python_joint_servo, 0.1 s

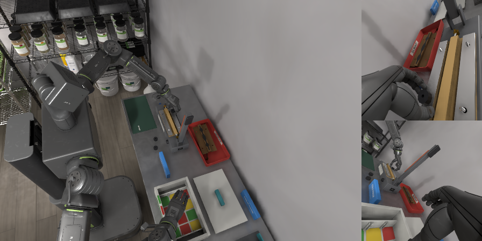R joints 119 119 -121 125 124 -47 -56, 365 -340 1041, 31 33 -89, 61 65 45, 81, tips 13 -11 103, 18 89 104, 3 89 105, -11 90 102, -24 88 86. L joints 104 51 -129 98 95 -25 0, 550 211 933, -1 1 -100, -74 67 1, 31, tips 13 -18 105, 20 -62 105, 5 -61 105, -8 -34 53, -18 -34 48. Torso joints 757. Base. Camera 233 -575 1978, 26 54 -80, 93 -35 7
right.servo_j([2.077, 2.068, -2.107, 2.188, 2.167, -0.817, -0.970])
right.gripper.move(0.081)
right.move_thumb(0.013, -0.011, 0.103)
right.move_index(0.018, 0.089, 0.104)
right.move_middle(0.003, 0.089, 0.105)
right.move_ring(-0.011, 0.090, 0.102)
right.move_little(-0.024, 0.088, 0.086)
left.servo_j([1.811, 0.898, -2.248, 1.712, 1.655, -0.437, 0.006])
left.gripper.move(0.031)
left.move_thumb(0.013, -0.018, 0.105)
left.move_index(0.020, -0.062, 0.105)
left.move_middle(0.005, -0.061, 0.105)
left.move_ring(-0.008, -0.034, 0.053)
left.move_little(-0.018, -0.034, 0.048)
torso.move(0.757)
base.move(0.000, 0.000, 0.000)

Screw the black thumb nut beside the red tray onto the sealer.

right.servo_j([2.076, 2.071, -2.109, 2.189, 2.167, -0.817, -0.972])
right.move_thumb(0.013, -0.010, 0.104)
right.move_little(-0.023, 0.088, 0.086)
left.servo_j([1.814, 0.900, -2.238, 1.834, 1.046, -0.565, 0.891])
left.move_middle(0.005, -0.062, 0.105)
left.move_ring(-0.008, -0.034, 0.055)
left.move_little(-0.018, -0.033, 0.049)
torso.move(0.758)
